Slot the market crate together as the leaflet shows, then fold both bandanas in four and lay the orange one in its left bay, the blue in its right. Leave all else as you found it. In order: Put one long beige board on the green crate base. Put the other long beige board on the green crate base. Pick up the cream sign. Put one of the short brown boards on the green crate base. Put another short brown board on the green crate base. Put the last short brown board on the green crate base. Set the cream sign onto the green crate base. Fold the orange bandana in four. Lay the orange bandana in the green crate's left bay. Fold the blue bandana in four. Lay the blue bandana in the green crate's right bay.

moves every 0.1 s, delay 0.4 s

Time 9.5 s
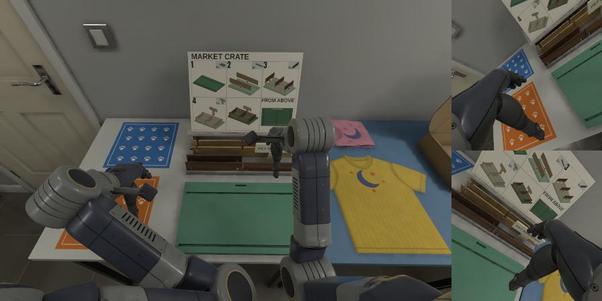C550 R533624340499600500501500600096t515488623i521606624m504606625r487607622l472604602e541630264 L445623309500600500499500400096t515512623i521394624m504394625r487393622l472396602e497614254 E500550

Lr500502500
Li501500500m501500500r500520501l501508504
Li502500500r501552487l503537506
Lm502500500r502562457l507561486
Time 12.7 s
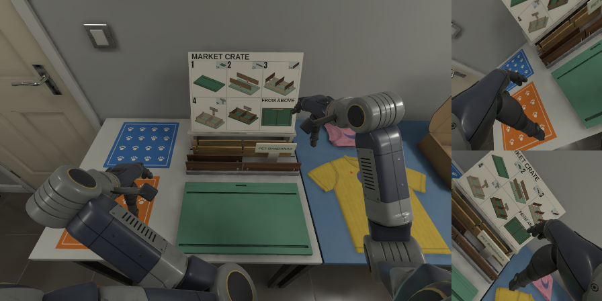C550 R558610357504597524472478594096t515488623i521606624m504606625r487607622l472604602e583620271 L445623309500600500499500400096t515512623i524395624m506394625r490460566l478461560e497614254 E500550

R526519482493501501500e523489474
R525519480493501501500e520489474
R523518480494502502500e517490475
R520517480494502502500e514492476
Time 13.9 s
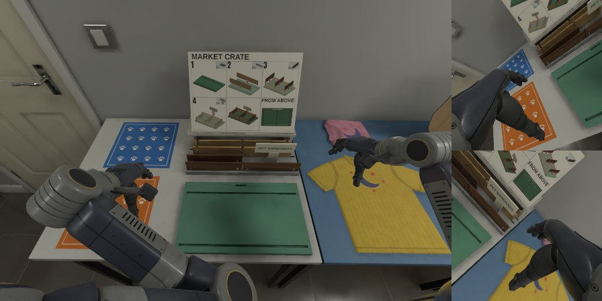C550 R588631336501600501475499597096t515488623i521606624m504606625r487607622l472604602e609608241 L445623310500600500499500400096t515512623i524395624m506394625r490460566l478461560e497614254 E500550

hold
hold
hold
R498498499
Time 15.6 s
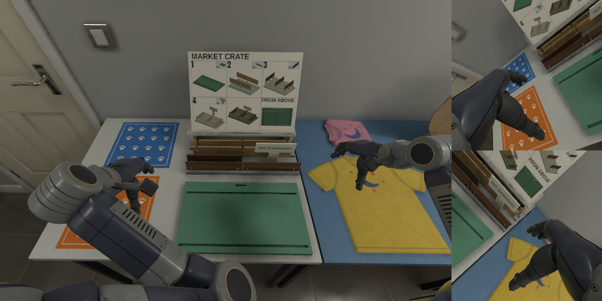C550 R589632334500600500476500597096t515488623i521606624m504606625r487607622l472604602e610607238 L446621314502600504499504400096t515512623i524395624m506394625r490460566l478461560e496614255 E500550

L513478534511501492500e488504513
L515477535511502491500e487505514
L517475536511502490500e485505514
L520473535511503489500e483506514
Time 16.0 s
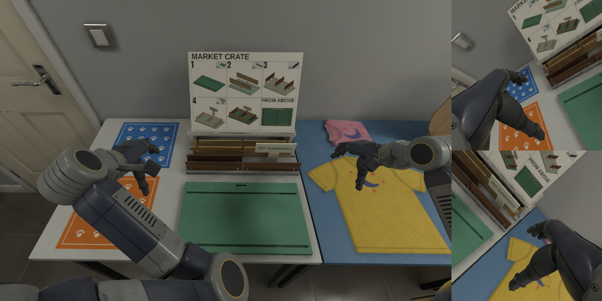C550 R589632334500600500476500597096t515488623i521606624m504606625r487607622l472604602e610607238 L449616324507599514500514401096t515512623i524395624m506394625r490460566l478461560e494615259 E500550

L523473534510504487500e481506514
L526475531508505486500e479506514
L528477529506506485500e477506513
L530480526504507484500e475506512
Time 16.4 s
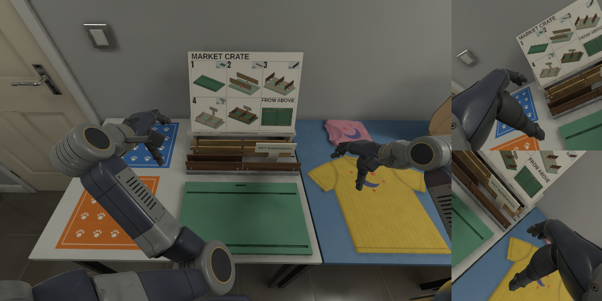C550 R589632334500600500476500597096t515488623i521606624m504606625r487607622l472604602e610607238 L458604342523593530500531405096t515512623i524395624m506394625r490460566l478461560e488617265 E500550

L532484522501507484500e474506511
L533489518498507484500e473506511
L533494514495507485500e473505510
L533497510493507487500e475503509
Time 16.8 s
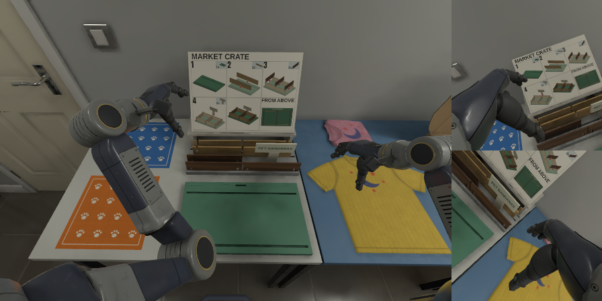C550 R589632334500600500476500597096t515488623i521606624m504606625r487607622l472604602e610607238 L469595355541584536500539408096t515512623i524395624m506394625r490460566l478461560e479619272 E500550

L534499506492507490500e477501509
L536500501492506494500e480499510
L536501497493505498500e482497510
R499499499 L536502494494505503500e484495511
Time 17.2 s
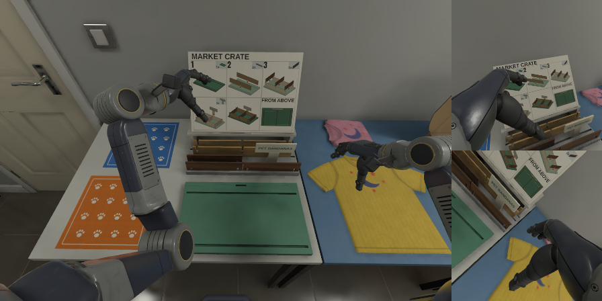C550 R589632334500600500476500597096t515488623i521606624m504606625r487607622l472604602e610607238 L487589364564572526499535406096t515512623i524395624m506394625r490460566l478461560e468621277 E500550

L534504492496504507500e486492513
L532507491497503509500e487491513
L529510490497502510500e487490513
L524514491497501511500e487490513
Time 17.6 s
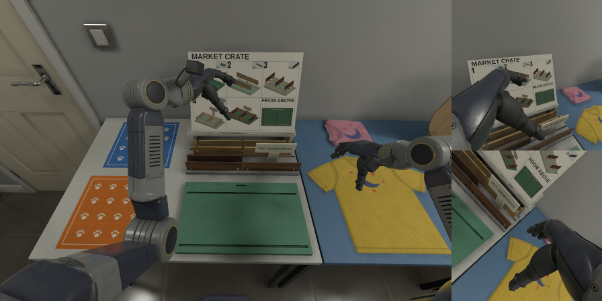C550 R589632334500600500476500597096t515488623i521606624m504606625r487607622l472604602e610607238 L503590364570571511492523403096t515512623i524395624m506394625r490460566l478461560e459620282 E500550

L520518491498500511500e487490513
L516521492498499512500e487489512
L511523493498498512500e487488511
L506524494499498512500e487488510
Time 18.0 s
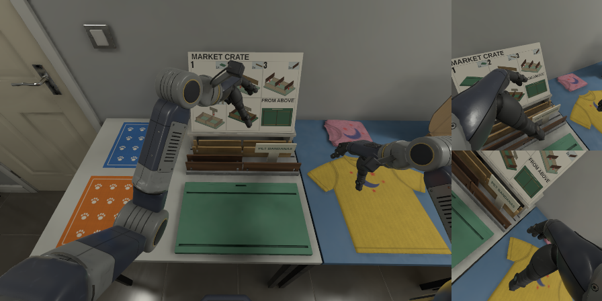C550 R589632334500600500476500597096t515488623i521606624m504606625r487607622l472604602e610607238 L517595360559580504485516402096t515512623i524395624m506394625r490460566l478461560e453616287 E500550

L503526495499498512500e487489510
L499527497500497511500e488489510
L495527498500496511500e488489508
L492526498501496511500e490489507
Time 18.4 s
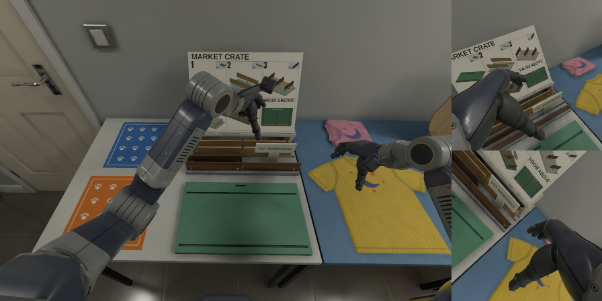C550 R588632334500600500476500597096t515488623i521606624m504606625r487607622l472604602e610607238 L523605357544590503485511402096t515512623i524395624m506394625r490460566l478461560e447612293 E500550

L490525499501496510500e490489507
L488524500501496509500e491490506
L487521501501496509500e492490506
L486519501501496508500e493491505
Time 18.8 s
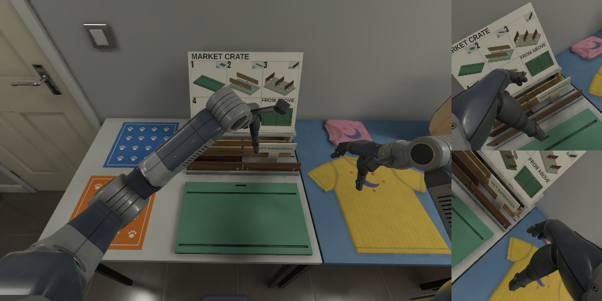C550 R588632334500600500476500597096t515488623i521606624m504606625r487607622l472604602e610607238 L522617356527596505488508401096t515512623i524395624m506394625r490460566l478461560e442607296 E500550

L486517501501496507500e494493504
L487515501501497507500e495493504
L488513501501498506500e496494503
L490510500501498504500e496495502
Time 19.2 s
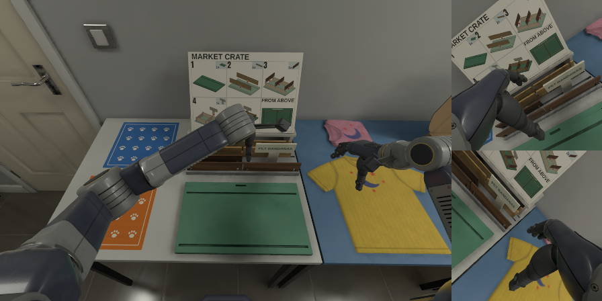C550 R589632334500600500476500597096t515488623i521606624m504606625r487607622l472604602e610607238 L516627357513599508493508401096t515512623i524395624m506394625r490460566l478461560e437603299 E500550

L492507500501498503500e497496502
L494504500e499497502
L496502500500499501500
L498501499500500501500
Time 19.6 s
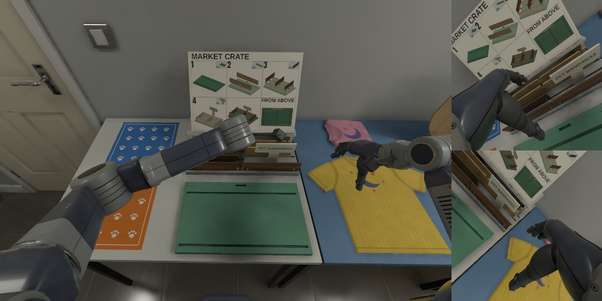C550 R589632334500600500476500597096t515488623i521606624m504606625r487607622l472604602e610607238 L511634358503600509497510401096t515512623i524395624m506394625r490460566l478461560e435600300 E500550

hold
hold
hold
hold
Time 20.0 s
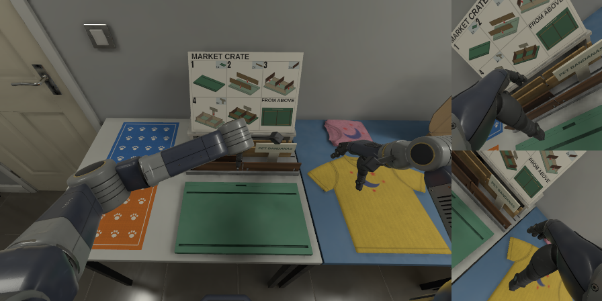C550 R589632334500600500476500597096t515488623i521606624m504606625r487607622l472604602e610607238 L509636359500599510498510401096t515512623i524395624m506394625r490460566l478461560e434599301 E500550

L498498498
hold
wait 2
Rt500508501i500492501m500492500r500492500l500494503 L500504504501500500500t500492501i500511501m500508500
Rt500512501i500488501m500488500r500488500l500491505 L502510511502500500500t500488501i500515501m500512500
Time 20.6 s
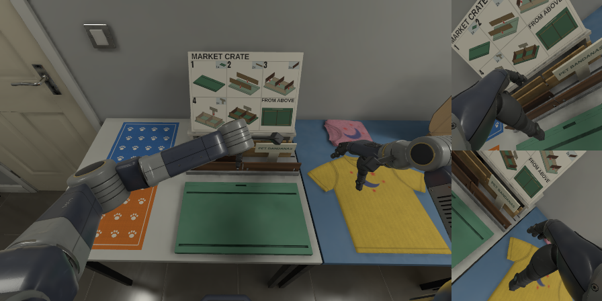C550 R589632334500600500476500597096t515488623i521606624m504606625r487607622l472604602e610607238 L509636358500599510498510401096t515512623i524395624m506394625r490460566l478461560e434599301 E500550

R499499499500501500500t500512501i500487501m500488500r500488500 L506519520503500500500t500488501i500513500m500512500
Rt500512500i500489500m500488500r500488500l501494503 L509526529504500499500t500488500i500511500m500512500
Rt500512500i500489500m500488500r500488500l501491503 L510530534505499499500t500487500i500512500m500512500
Rt500512500i500489500m500488500r500488500l501490502 L510531535505499499500t500487500i500513500m500512500e525498503
Rt500512500i500489500m500488500r500488500l500489501 L508529531504500500500t500488500i500512500m500512500e527496503
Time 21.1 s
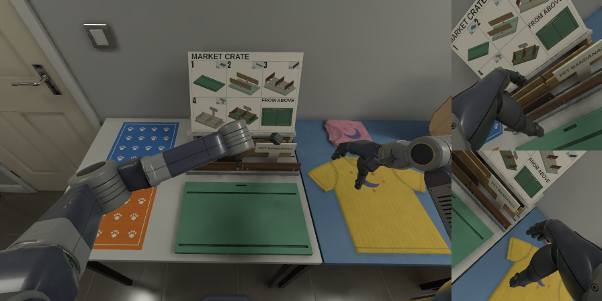C550 R589632334500600500476500597088t515495624i521598626m504599625r488599622l472599605e610607238 L509638361500599511498511401087t515505624i524405626m506401625r490460566l478461560e435599301 E500550

Rt500511500i500488500m500488500r500488500l500488500 L507525527t500489500i500512500m500512500e527496501
Rt500510500i500488500m500488500r500488500l500488500 L505517518502500499500t500490500i500512500m500512500e521497500
Rt500509500i500487500m500488500r500488500l500488500 L502509510t500491500i500512500m500512500
Rt500509500i500488500m500488500r500488500l500488500 L500503503t500490500i500506500m500512500
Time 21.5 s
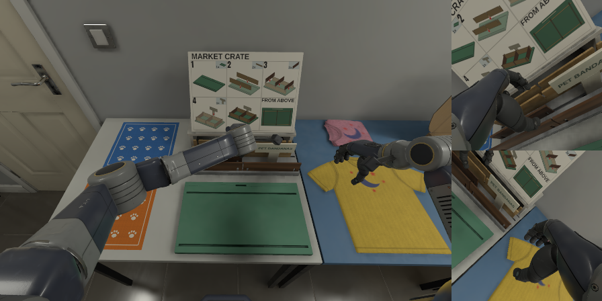C550 R588632334500600500477500597059t515510624i521583626m504584625r488584622l473588609e610607238 L514651375500599517499517401057t515490624i524420625m506416625r490460566l478461560e444600301 E500550

Rt500510500i500493500m500495500r500494500l500493500 L499500500t500490500i500505500m500505500
Rt500503500i500498500m500498500r500496500l500495500 Lt500496500i500502500m500505500
Rt501510497i500493498m500496499l500497500 Lt500496500m500502500
Rt500502500i500499500m500497500 Lt501493498i499504499m500506499r500499499l500500499
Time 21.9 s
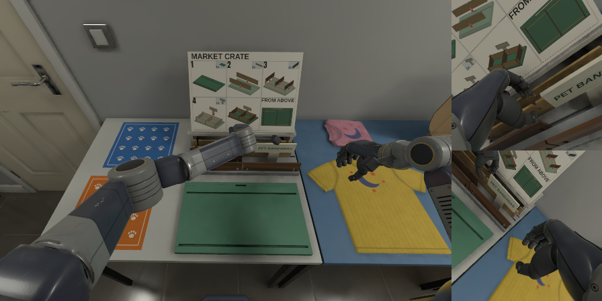C550 R588632334500600500477500597032t515522625i521569626m504569626r488569622l473573609e610607238 L516659384500598519499519402030t515477624i524435626m506431625r490460566l478461560e452598302 E500550

Rt501510497i500494498m500497499 Lt500498500i499500500m500501500r500499500
Rt502521493i499490496m500495498 Li500499500
Rt499499501i500502500m500501500 Ll501500500
Rt499492503m500502501
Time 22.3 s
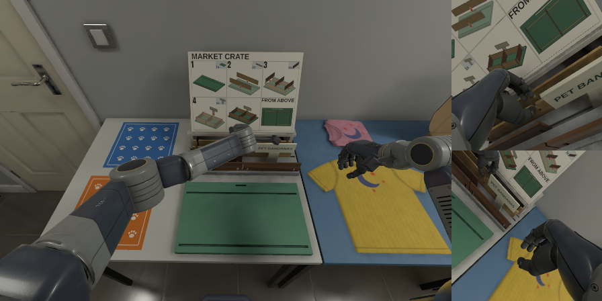C550 R588632334500600500477500597018t515530625i521562626m504564626r488562622l473565609e610607238 L516659384501598519499519402016t515470625i524439626m506438626r490460566l478461560e453598302 E500550

hold
hold
hold
hold
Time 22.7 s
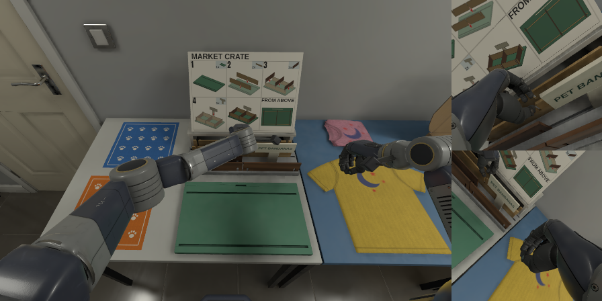C550 R588632334500600500477500597000t516543621i520555623m504558624r488562622l472563609e610607238 L516659384501598519499519402013t515467624i524439625m506440625r490459566l478461559e453598302 E500550

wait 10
L499505499
L499510499
L500514498
L499514499t500495500i500504500m500505500
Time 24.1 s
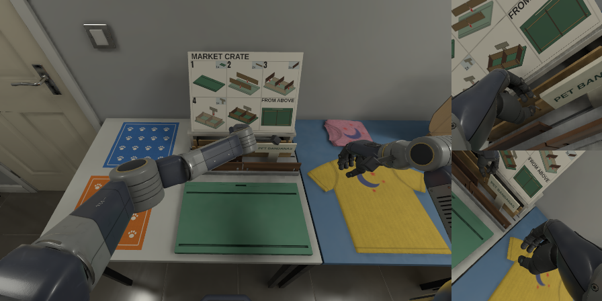C550 R588632334500600500477500597012t515533624i521560625m504561625r488562622l472563609e610607238 L516659384501598519499519402013t515468625i524439625m506440626r490459566l479461559e453598302 E500550

L499511499t500494500i500505500
L499506499t500494500i500505500m500506500
L499503499t500495500i500506500m500506500
Lt500500499i500506500m500501500
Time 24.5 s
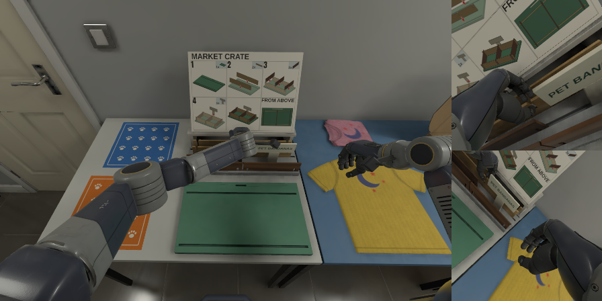C550 R588632334500600500477500597012t515533624i521560625m504561625r488562622l472563609e610607238 L517664384501598519499519402013t515467625i524439625m506440626r490459566l479461559e455599301 E500550

Lt500497499i500502500m500502499
Lt501489496i499503498m500505497r500500499l500500499
Lt502481494i498506497m499508496r500500497l500500498
Lt503478491i497509495m499510494l501500497
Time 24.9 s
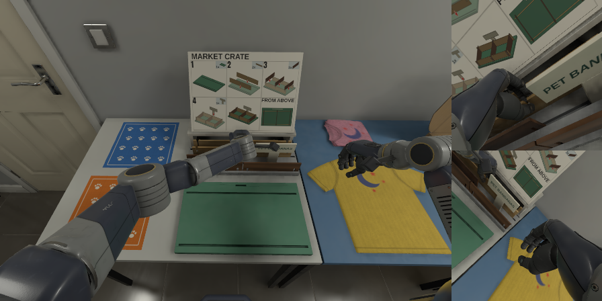C550 R588632334500600500477500597012t515533624i521560625m504561625r488562622l472563609e610607238 L517667385500598519499519402003t515463625i524445626m506445627r490459566l479461559e456600300 E500550

Lr500500497
Lt504480492i498510496m500511494r500500497l501499497
L499498498r500500497
L498498496r500500497l500500498
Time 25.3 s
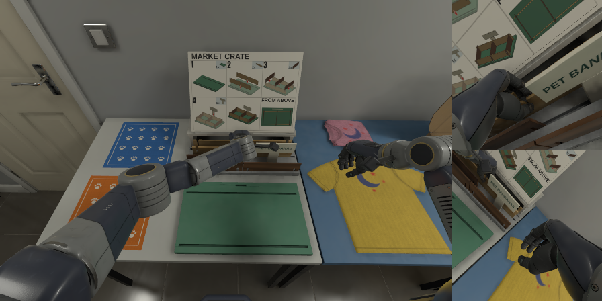C550 R588632334500600500477500597012t515533624i521560625m504561625r488562622l472563609e610607238 L517667385501598519499519402001t514461624i524445626m506445626r490459564l479461558e456600300 E500550

L498499494m498511495r500500497l500500498
L499499490
L499499486r500499497l500499498
L499499483
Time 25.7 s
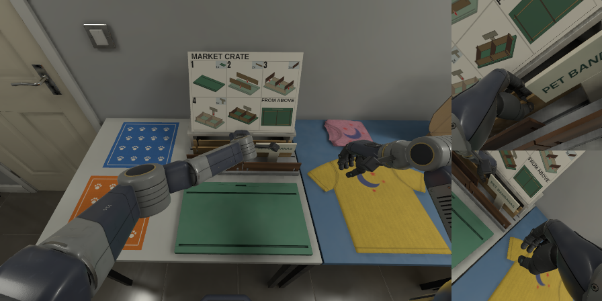C550 R588632334500600500477500597012t515533624i521560625m504561625r488562622l472563609e610607238 L517667384501598519498519402000t515460624i524446625m508446625r490460561l479460555e456600300 E500550

L499499482
L499499486t504482493i497511495m499512494r499499499l500499499
hold
L500495498
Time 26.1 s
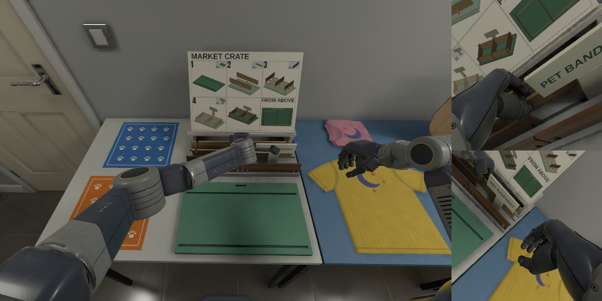C550 R588632334500600500477500597012t515533624i521560625m504561625r488562622l472563609e610607237 L516667380501598520499520402000t515459624i524445626m507445626r490459558l479460552e453602299 E500550

L500488501r500499499l500499500
L500476501e496490507
L499465501
L499455500
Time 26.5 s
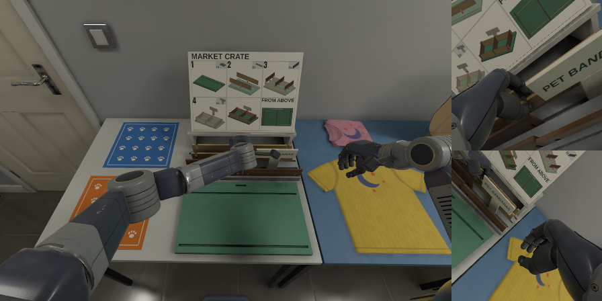C550 R588632334500600500477500597012t515533624i521560625m504561625r488562622l472563609e610607237 L516667377501598520499520402000t515460624i524445625m508445626r490458557l478459551e450604298 E500550

L499448499
L499446498e493480510
L499449494e494480510
L499460483501500501500e493489505
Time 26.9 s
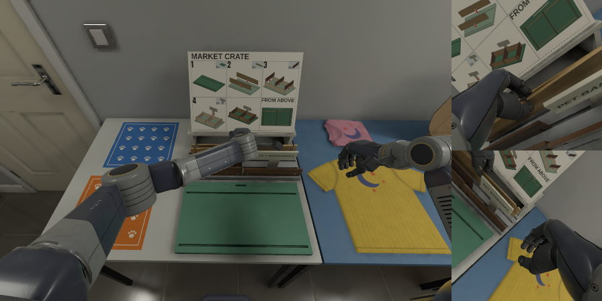C550 R588632334500600500477500597012t515533624i521560625m504561625r488562622l472563609e610607238 L516656378501598519499519402000t515460624i524445625m508446626r490457556l478458551e448601301 E500550

L499474469502500502500e491498501
L498488456502500502500e490506497
L498499447502499503500e492512493
L498506444502499503500e495515491
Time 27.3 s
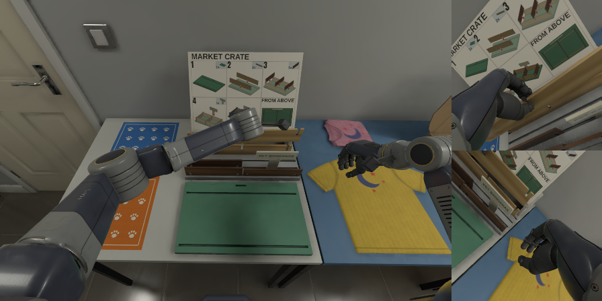C550 R588632334500600500477500597012t515533624i521560625m504561625r488562622l472563609e610607238 L516634376501598520499520402000t515460624i524445625m508446626r490457556l478458551e444594304 E500550

L498511445502499502500e496516491
L497515445502499502500e498518490
L497517445e501518489
L498517445501500502500t505481492i498510496e503517489
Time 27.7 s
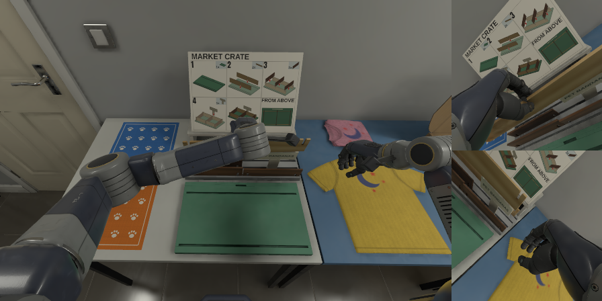C550 R588632334500600500477500597012t515533624i521560625m504561625r488562622l472563609e610608238 L516630357497597523498523403000t515460624i524445625m508446626r490457556l478458551e440596303 E500550

L498517445501500502500e506517488
L498518445501500502500e509518487
L497518446502499502500e511517487
L497518448e513517486
